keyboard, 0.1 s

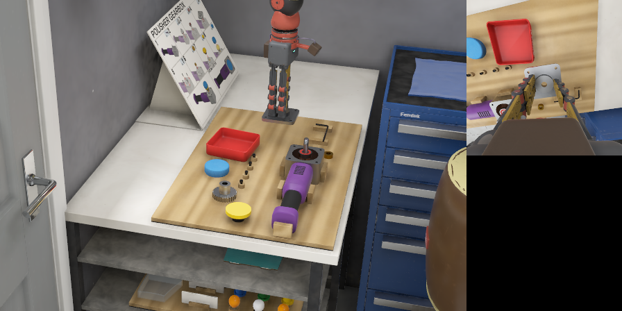R 141 825 1794, 1 100 -1, 38 1 93, 42. Base. Camera 943, 1 48 88, 100 -2 0

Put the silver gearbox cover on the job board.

> a3 f17 w11 x12
